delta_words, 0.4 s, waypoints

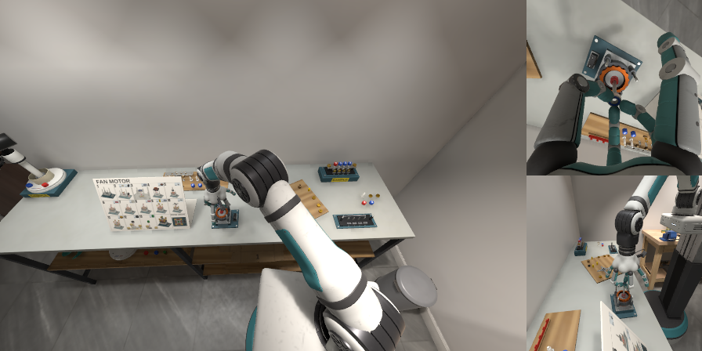R -218 810 490, 0 100 0, -91 0 42, 16, tips 0 -15 133, 92 -30 144, 9 13 133, -10 13 133, -92 -30 144. Base. Camera 1808, 0 76 65, 100 0 0

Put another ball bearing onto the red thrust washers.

R down 12 near 1 close 14t500523475i499500500m487481481r513481479l501500501 B499500500
